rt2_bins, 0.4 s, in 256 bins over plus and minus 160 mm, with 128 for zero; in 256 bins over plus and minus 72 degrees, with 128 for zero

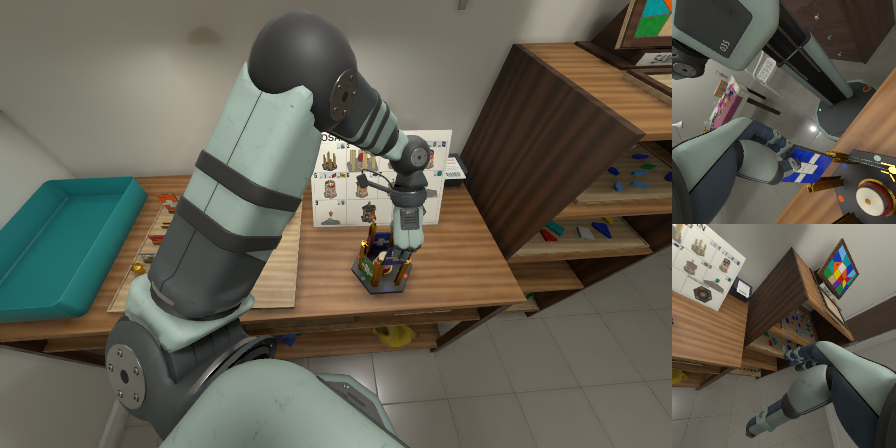R 404 -253 421, 1 0 -100, 100 0 1, 81, tips 13 -10 103, 18 89 104, 3 90 105, -11 90 102. L 424 82 220, 11 -2 -99, 83 55 8, 1, tips 14 -31 104, 20 -45 105, 7 -44 105, -8 -36 46. Base. Head 33 53. Camera 116 39 684, 51 33 -80, 55 -84 0

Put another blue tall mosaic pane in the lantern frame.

0 128 128 128 128 128 128 0 128 128 128 128 128 128 128 128 128 128 128 128 133 132 125 123 135 128 255 128 128 128 128 128 128 128 128 128 128 128 128 128 128 128 128 128
